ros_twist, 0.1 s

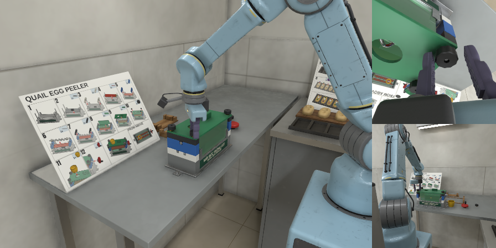R 511 123 150, 1 0 -100, -70 72 0, 36. Base. Camera 109 755 474, 52 -77 -38, -83 -56 0

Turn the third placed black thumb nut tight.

twist: {linear: {x: 0.012, y: 0.028, z: 0.003}, angular: {x: -0.05, y: 0.06, z: 2.15}}
gripper: {position: 0.036}
cmd_vel: {linear: {x: 0.000, y: 0.000}, angular: {z: 0.00}}
